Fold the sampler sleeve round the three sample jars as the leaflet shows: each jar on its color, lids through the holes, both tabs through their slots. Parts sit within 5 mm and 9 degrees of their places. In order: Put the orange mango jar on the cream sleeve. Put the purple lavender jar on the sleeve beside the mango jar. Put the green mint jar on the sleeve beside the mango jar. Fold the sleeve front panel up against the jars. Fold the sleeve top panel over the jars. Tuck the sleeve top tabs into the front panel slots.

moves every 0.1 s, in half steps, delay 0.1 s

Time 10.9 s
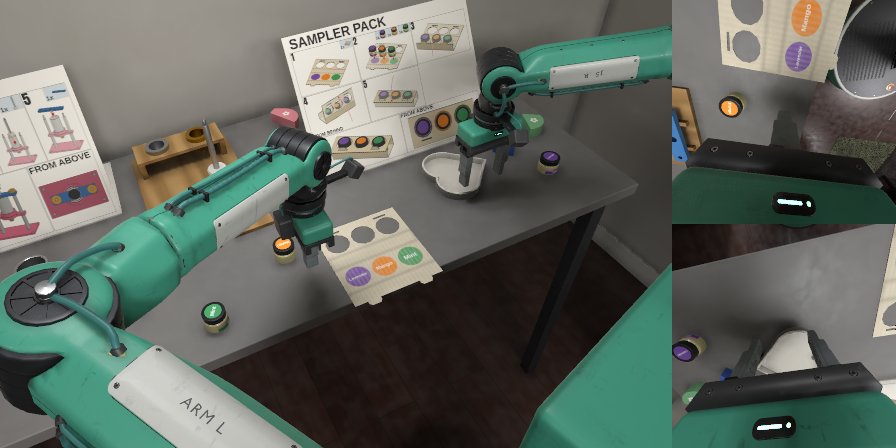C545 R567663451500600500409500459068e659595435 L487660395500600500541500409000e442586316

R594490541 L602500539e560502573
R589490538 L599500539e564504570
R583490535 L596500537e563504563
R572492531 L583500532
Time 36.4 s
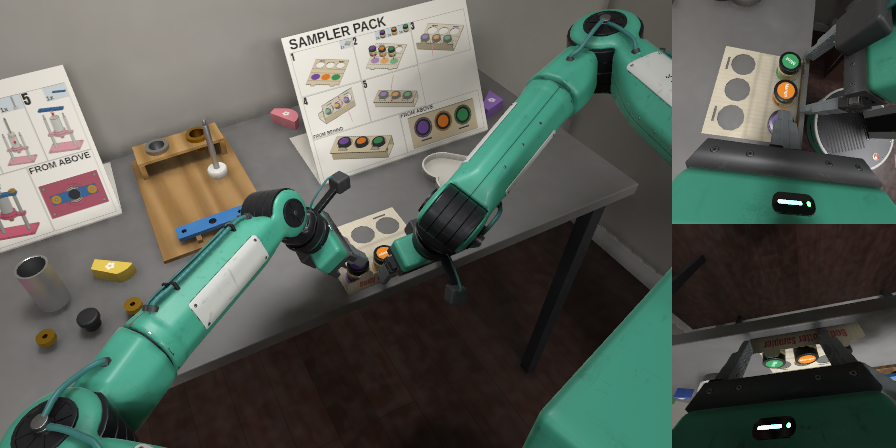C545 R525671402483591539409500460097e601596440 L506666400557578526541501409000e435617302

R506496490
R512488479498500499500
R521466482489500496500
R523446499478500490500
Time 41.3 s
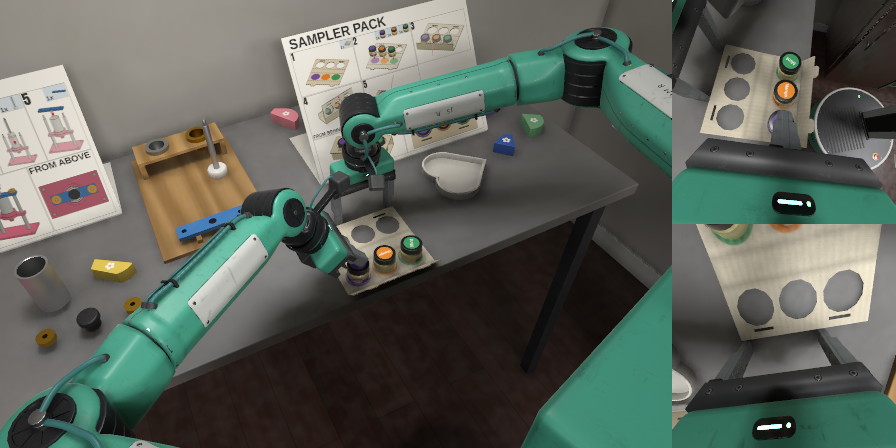C545 R507675441500600501409500460097e598602440 L506666400557578526541500409000e435616302

R503490495
R503488495
R503486495
R503490495
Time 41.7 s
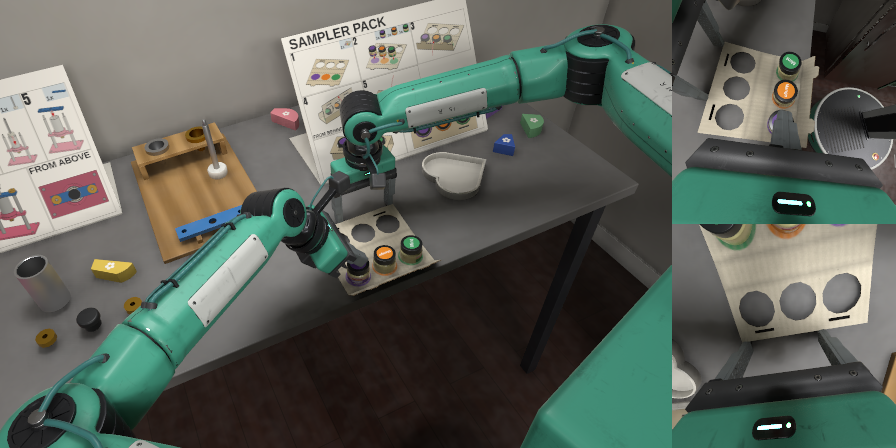C545 R507673440500600501408500460097e599601440 L506666400557578526541500409000e435616302

hold
hold
hold
R504492493e498492499 Le504510505
R506482490
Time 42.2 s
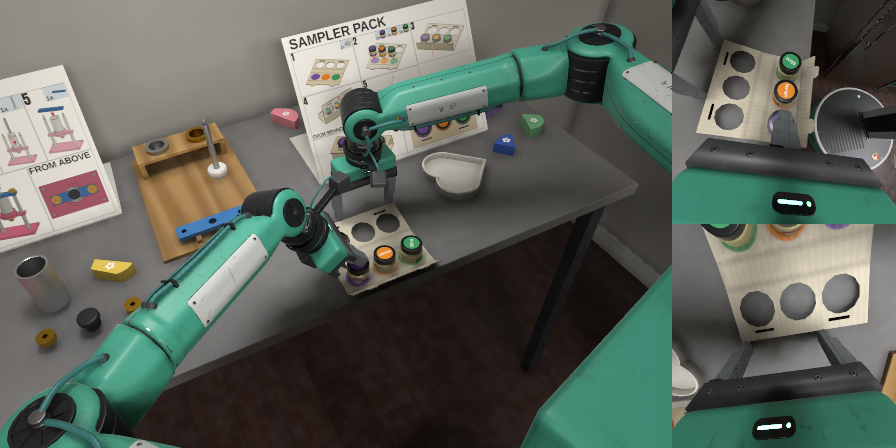C545 R507672440500600501408500460097e599600440 L506666400557578526541500409000e435616302

R506472485496500500500
R509464480
R510458474
R514456467
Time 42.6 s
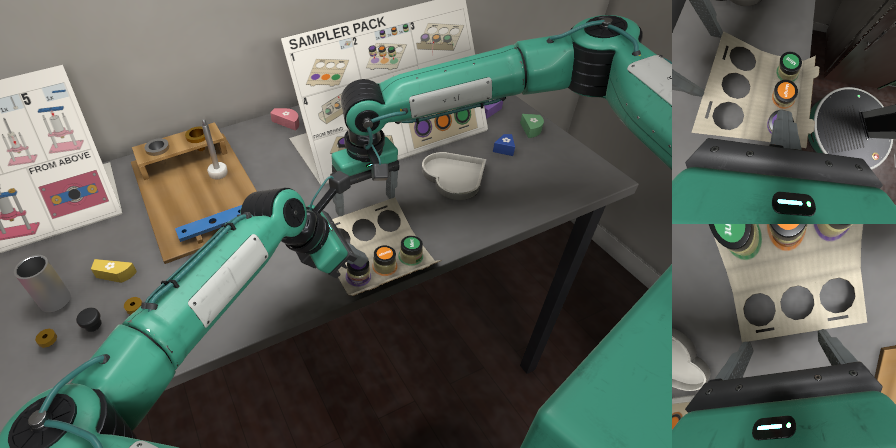C545 R509665438500600500408500460097e601596441 L506666400557578526541500409000e435616302

R515456460
R517458457
R519464453
R521476454
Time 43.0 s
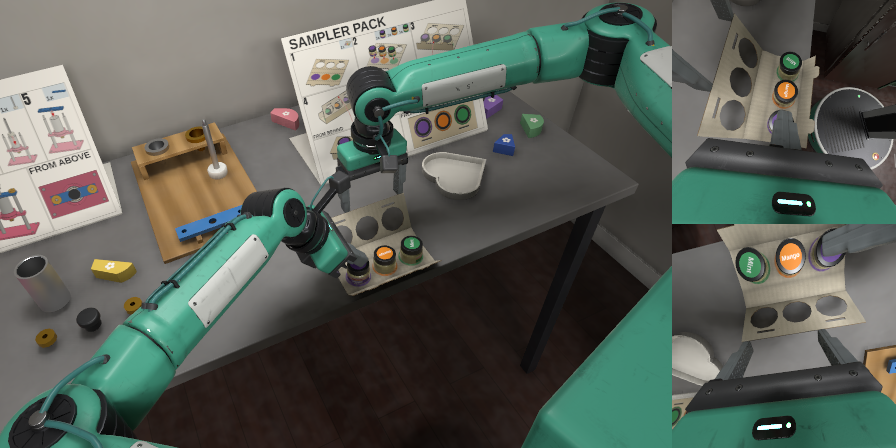C545 R512657430500600500408500460097e605592441 L506666400557578526541500409000e435616302

R515504469
R506534490
R501558498e493522501
R501568498
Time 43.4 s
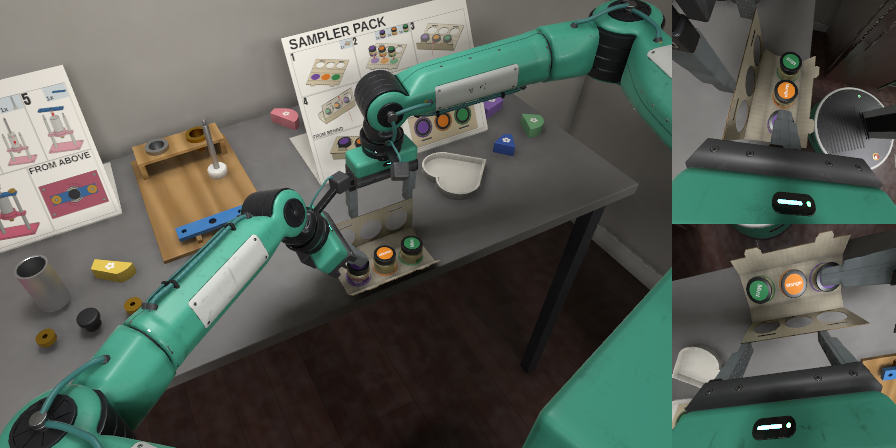C545 R514659425500600500408500460097e605594441 L506666400557578526541500409000e435616302

R501564498
R501558498
R499542497
R502522497
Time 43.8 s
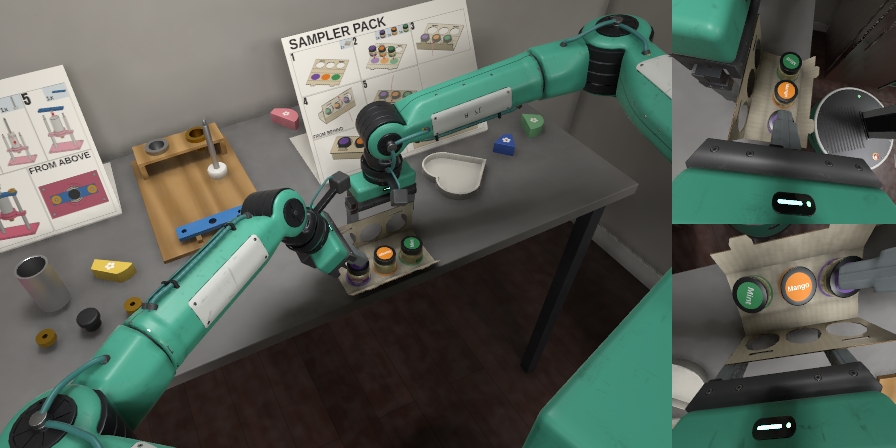C545 R514671425500600499408500460097e605599441 L506666400557578526541500409000e435616302

R503506495
R504496493
R506490490
R505484487
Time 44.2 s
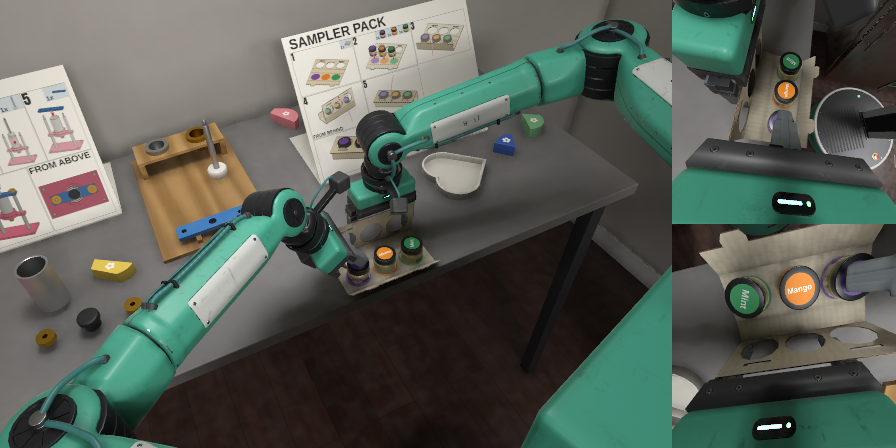C545 R514674424500600500408500460097e604600441 L506666400557578526541500409000e435616302

R508484482
R510486478
R512490475
R513496473
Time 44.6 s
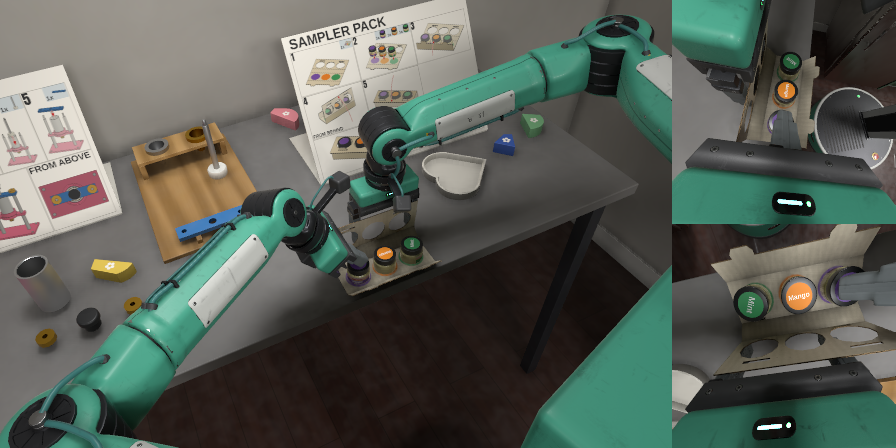C545 R515670422499600500408499461097e605598441 L506666400557578526541500409000e435616302

R512500475
R509502480
R506502485
R506500490
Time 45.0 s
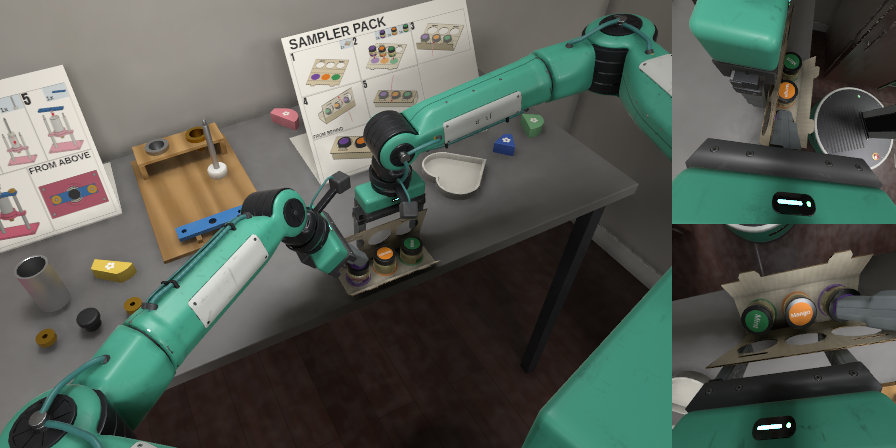C545 R518670417499600500408500460097e606598441 L506666400557578526541500409000e435616302

R504500493
hold
R495498509 L501510498
R490494522 L501504498
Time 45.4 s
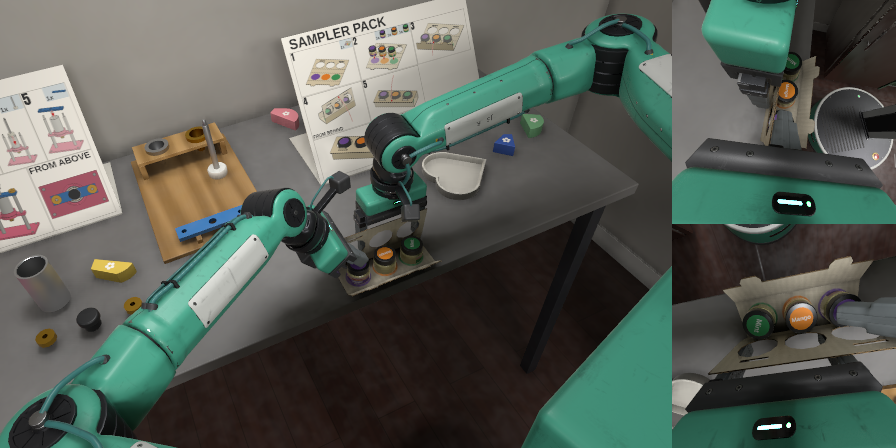C545 R518670417500600500408500460097e606598441 L506666400557578526541500409000e435616302

R486486533 L501496498
R484476537 L499488497
R483464543 L486474492502500497500
R482454545e486474497 L468466484504500493500
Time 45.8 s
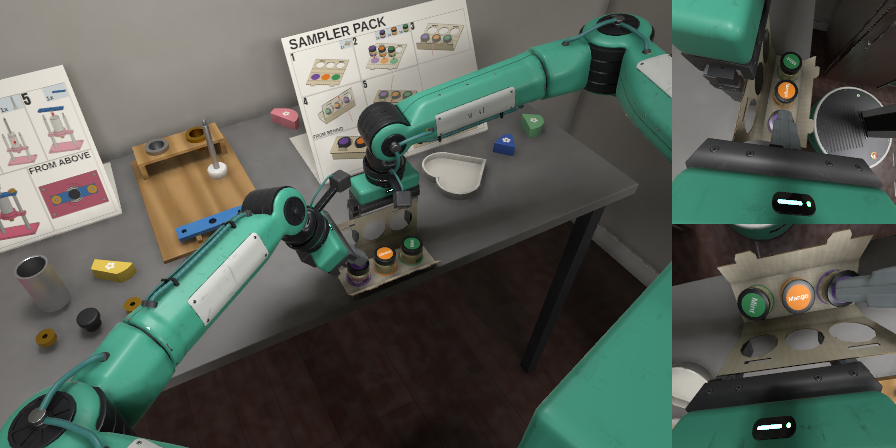C545 R514667424500600499408500460097e605596441 L506665400557578525541500409000e434615301

R484448537e486476497 L453480478507500488500
R485450526e490478497 L447496475507500483500
R493470512e492490498 L453506478506500485500
L461504483504500489500
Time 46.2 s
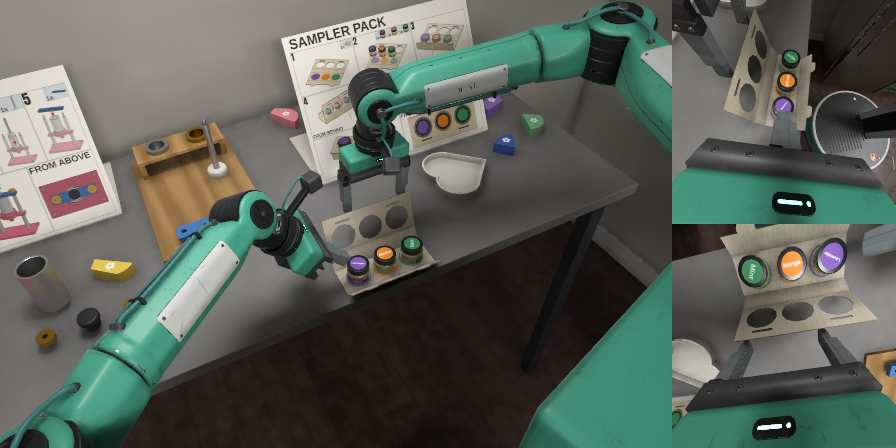C545 R511657431500600499408500460097e604591441 L496662396564571529541500409000e431619291

L480502491504500493500
L493500496
L501498498500500500500
hold
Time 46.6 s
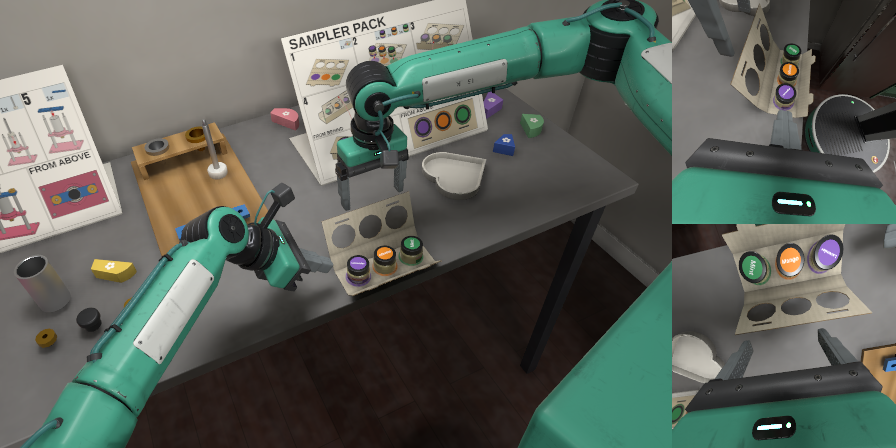C545 R511656431500600499408500460097e604592441 L492662394567568530541500409000e431621288

L503500499500500500540
L500504500500502500540
L499506502501504498540
L497510501505502491540
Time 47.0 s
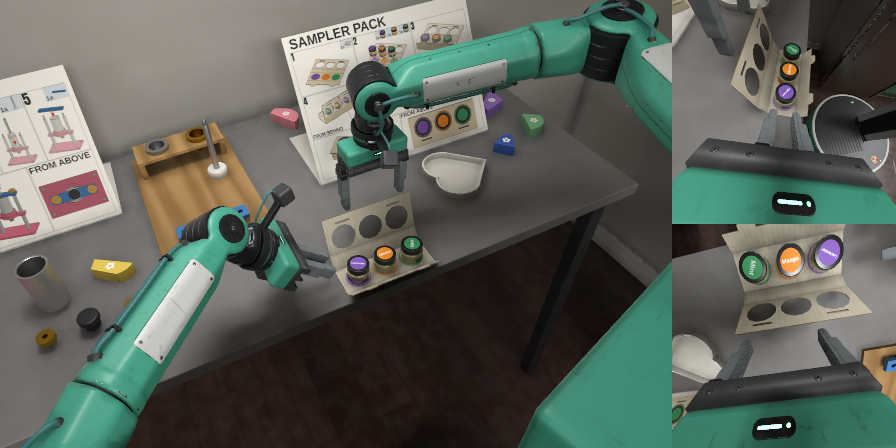C545 R511656431500600499408500460097e604592441 L491663395567568530540500408042e431622288

L497512498506500485540
L497514496504500489539
L501516498
L504518500
